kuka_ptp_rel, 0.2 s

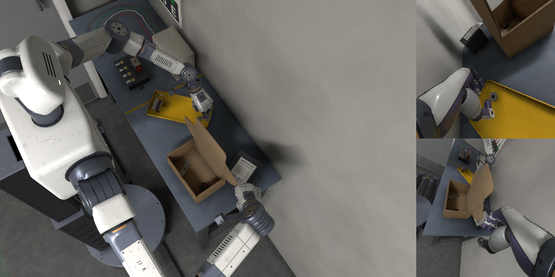R joints -10 74 7 109 103 -67 -53, 421 -384 1073, 0 0 -100, 46 89 0, 24, tips 15 27 124, 21 66 125, 5 66 125, -12 67 122, -27 69 109. L joints 62 26 -103 62 121 -35 -71, 554 81 839, -1 -1 -100, -13 99 0, 20, tips 17 -22 107, 17 -72 108, 6 -43 74, -10 -40 66, -22 -39 59. Torso joints 860. Base. Camera 147 -581 2230, 24 36 -90, 84 -54 2

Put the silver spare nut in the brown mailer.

R: PTP_REL {A1 0.34, A2 -0.07, A3 -0.34, A4 -0.38, A5 0.12, A6 -0.09, A7 -0.30}
R: GRIP(24.1)
L: PTP_REL {A1 -1.17, A2 -0.99, A3 0.91, A4 -2.09, A5 0.27, A6 -0.49, A7 -1.60}
L: GRIP(21.0)
